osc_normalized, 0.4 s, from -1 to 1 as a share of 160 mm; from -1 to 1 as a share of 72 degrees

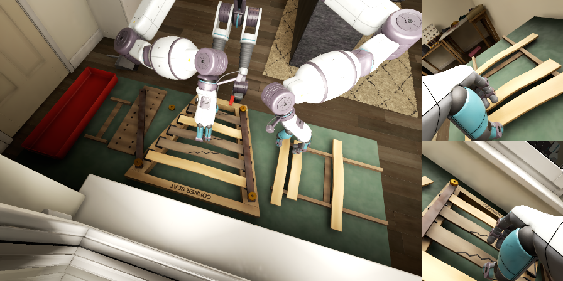R 748 6 115, 0 0 -100, 100 -4 0, 41, tips 21 27 153, 34 88 155, 9 89 155. L 713 334 63, 0 0 -100, -9 -100 0, 42, tips 21 -27 154, 34 -89 154, 9 -89 154. Base. Camera 1154 87 789, -47 -7 -88, -21 98 3

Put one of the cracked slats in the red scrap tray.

[0.019, 0.028, -0.109, 0.007, 0.000, -0.012, 0.32, 0.000, 0.000, 0.000, 0.000, 0.000, 0.000, 0.000, 0.000, 0.000, 0.000, 0.000, 0.000, 0.000, 0.000, 0.000, 0.30, 0.000, 0.000, 0.000, 0.000, 0.000, 0.000, 0.000, 0.000, 0.000, 0.000, 0.000, 0.000]
